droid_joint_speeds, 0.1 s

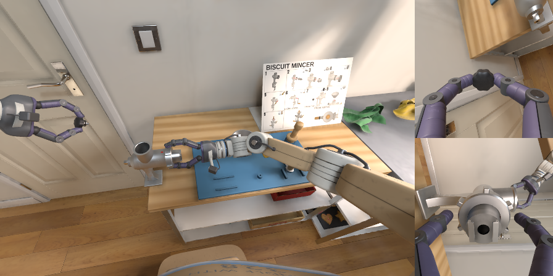R joints 49 16 -68 58 -31 45 35, 430 53 130, -1 100 0, 8 0 100, 88, tips 0 -53 146, 0 52 147. L joints 97 67 -86 104 -54 9 110, 497 299 255, 49 -50 -72, -74 20 -64, 23, tips 0 19 145, 0 -20 146. Torso joints 496. Base. Head -9 49. Camera 99 -11 583, 65 -11 -75, -16 -99 0

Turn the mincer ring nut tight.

[0.16, 0.10, -0.51, 0.13, 0.67, 0.07, -1.57, 0.30, 0.000, 0.000, 0.000, 0.000, 0.000, 0.000, 0.00, 0.00, 0.00, 0.00, 0.00, 0.00, 0.00, 0.94, 0.000, 0.000, 0.000, 0.000, 0.000, 0.000, 0.000, 0.000, 0.000, 0.00, 0.00, 0.00]
